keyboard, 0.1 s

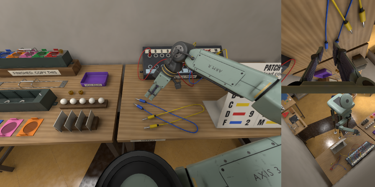R 54 409 379, -41 91 0, -41 -18 -90, 29. Base. Head -2 47. Camera 1312, 0 73 68, 100 0 0

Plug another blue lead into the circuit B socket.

> a3 f3 w1 j2
